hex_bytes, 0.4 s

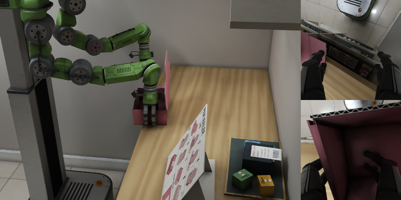R -24 1051 1729, 0 100 -7, 15 6 99, 66, tips 18 -43 147, 18 39 146, -18 42 146, -18 -43 147. L -52 1050 2202, 6 94 -35, -15 35 92, 126, tips 19 74 146, 18 -74 147, -18 -74 147, -18 74 147. Base. Camera 1931, -1 48 88, 100 3 0

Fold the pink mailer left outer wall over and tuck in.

7FF7FA7FD80080080061780080080080081180380080D8008008008008128BBAE4ACB7B174A000800800800800800800800800800800800800800800800
